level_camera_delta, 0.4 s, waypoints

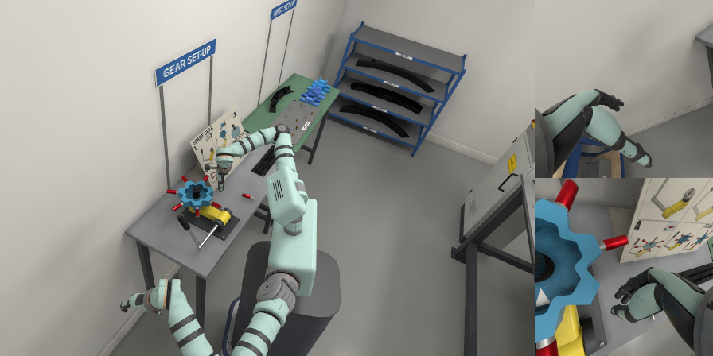R -45 1173 1094, 8 84 -53, -7 54 84, 11, tips 12 27 105, 19 51 107, 4 52 105. L -229 1056 436, 0 100 0, 99 0 -12, 81, tips 13 10 103, 18 -89 104, 3 -89 105. Base. Camera 1301, 11 69 71, 99 -15 0

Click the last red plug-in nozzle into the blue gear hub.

R528498515513581496520t501490500i499511499m500509500 L501500500500500500500 B500500500
